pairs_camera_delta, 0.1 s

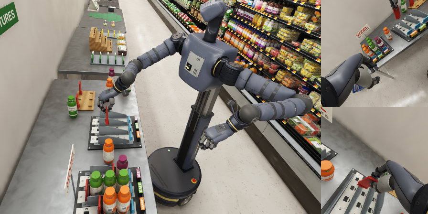R -293 17 1077, -16 79 59, -97 0 -26, 3, tips 15 37 124, 23 54 126, 7 56 125, -10 43 56, -22 42 51. L 203 168 856, -15 79 59, 98 2 21, 18, tips 15 -30 124, 24 -64 125, 6 -63 125, -10 -41 66, -21 -39 59. Base. Camera 921, 16 -79 -59

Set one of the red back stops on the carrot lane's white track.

R: position x=-1 y=+48 z=+25 rotation rx=-0.5 ry=+0.4 rz=+0.0 grip=-3 thumb thumb_x=+2 thumb_y=+18 thumb_z=-7 index index_x=-2 index_y=-10 index_z=-4 middle middle_x=-1 middle_y=-8 middle_z=-4 ring ring_x=+0 ring_y=+0 ring_z=+0 little little_x=+0 little_y=+0 little_z=+0 | L: position x=+0 y=-1 z=+0 grip=+1 thumb thumb_x=+0 thumb_y=+1 thumb_z=+0 index index_x=+0 index_y=+0 index_z=+0 middle middle_x=+0 middle_y=+0 middle_z=+0 ring ring_x=+0 ring_y=+0 ring_z=+0 little little_x=+0 little_y=+0 little_z=+0 | base forward=+0 left=+0 turn_left=+0.0
